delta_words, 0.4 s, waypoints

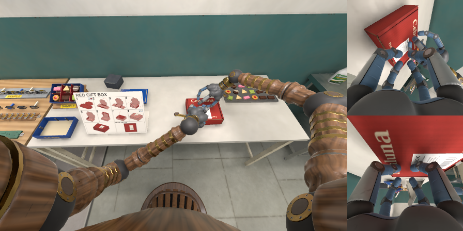R 205 736 638, -59 81 -1, -54 -40 -73, 39, tips 0 -29 179, 32 2 180, 0 30 178, -30 0 179. L 165 685 498, 34 62 71, -57 -47 68, 27, tips 0 23 179, 23 0 179, -1 -23 179, -23 0 179. Base. Head 5 55. Camera 1686, 0 82 57, 100 0 0

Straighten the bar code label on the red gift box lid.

R left 1 down 9 away 1 tipaway 0 open 16t500485505i506489503m500500500r500500500 L left 60 up 14 near 1 tipnear 1 cw 6 close 1t500500500i500500500m501501500r500501500 B500500500 E500500
